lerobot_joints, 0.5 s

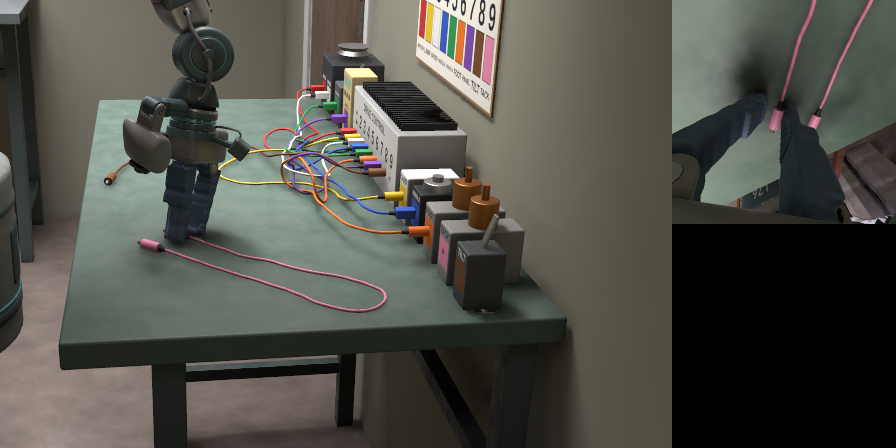R joints 28 29 126 -23 33 -133, 361 -235 13, -20 -14 -97, -79 -56 24, 22. Torso joints 137. Base. Camera 4 -1450 520, 41 84 -36, 90 -43 4
{"j1.pos": 27.9, "j2.pos": 29.3, "j3.pos": 125.7, "j4.pos": -22.7, "j5.pos": 33.5, "j6.pos": -133.0, "grip.pos": 24, "t1.pos": 137.0, "forward.pos": 0.0, "left.pos": 0.0, "turn_left.pos": 0.0}

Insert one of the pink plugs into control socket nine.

{"j1.pos": 27.9, "j2.pos": 29.6, "j3.pos": 125.6, "j4.pos": -22.6, "j5.pos": 33.1, "j6.pos": -133.1, "grip.pos": 0, "t1.pos": 136.8, "forward.pos": 0.0, "left.pos": 0.0, "turn_left.pos": 0.0}
